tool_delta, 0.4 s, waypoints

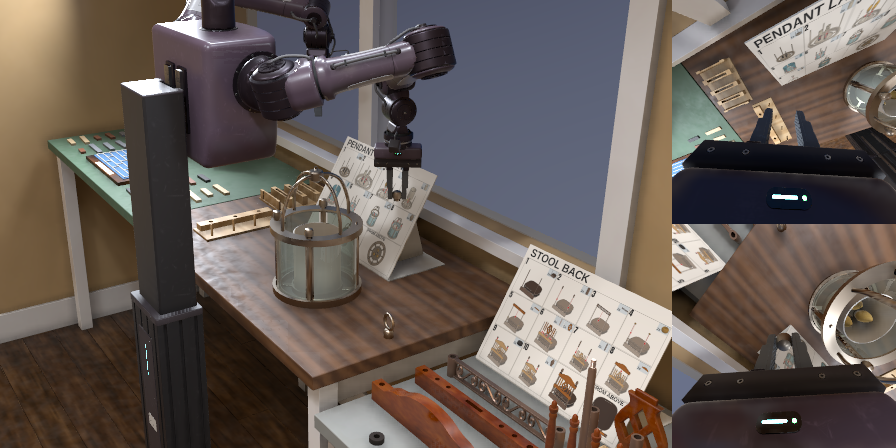R 147 716 1930, 1 100 -1, -100 1 8, 22. L -50 624 2357, 0 100 0, 6 0 -100, 32. Base. Camera 990, 0 38 92, 100 0 0

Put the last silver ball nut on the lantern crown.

R483585531500500429478 L499500500500500500500 B500500500
